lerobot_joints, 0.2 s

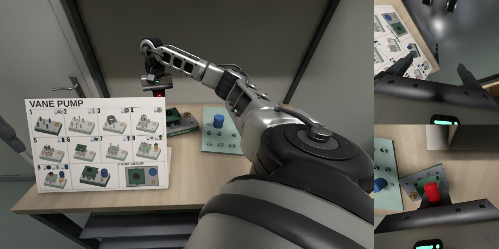R joints 85 57 -67 77 -98 109 -125, 492 -397 175, -1 -1 -100, 60 80 -2, 17. L joints 108 18 -76 90 -72 109 -103, 402 39 288, 0 0 -100, 0 100 0, 110. Torso joints 429. Base. Head -52 36. Camera 94 -69 438, 50 -64 -59, -79 -62 0
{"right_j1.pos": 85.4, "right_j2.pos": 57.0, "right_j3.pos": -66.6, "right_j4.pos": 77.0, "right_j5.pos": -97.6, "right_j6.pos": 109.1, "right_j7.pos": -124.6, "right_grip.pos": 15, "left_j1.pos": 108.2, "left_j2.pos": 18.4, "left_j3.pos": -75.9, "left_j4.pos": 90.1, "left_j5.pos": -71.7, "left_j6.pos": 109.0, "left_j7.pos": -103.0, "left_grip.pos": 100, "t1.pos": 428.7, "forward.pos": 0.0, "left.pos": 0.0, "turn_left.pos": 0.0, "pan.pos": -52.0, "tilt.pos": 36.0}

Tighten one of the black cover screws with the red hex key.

{"right_j1.pos": 87.0, "right_j2.pos": 57.1, "right_j3.pos": -70.0, "right_j4.pos": 77.4, "right_j5.pos": -97.3, "right_j6.pos": 108.6, "right_j7.pos": -124.1, "right_grip.pos": 0, "left_j1.pos": 108.1, "left_j2.pos": 18.4, "left_j3.pos": -75.9, "left_j4.pos": 90.2, "left_j5.pos": -71.7, "left_j6.pos": 109.0, "left_j7.pos": -103.0, "left_grip.pos": 100, "t1.pos": 429.0, "forward.pos": 0.0, "left.pos": 0.0, "turn_left.pos": 0.0, "pan.pos": -52.0, "tilt.pos": 36.0}
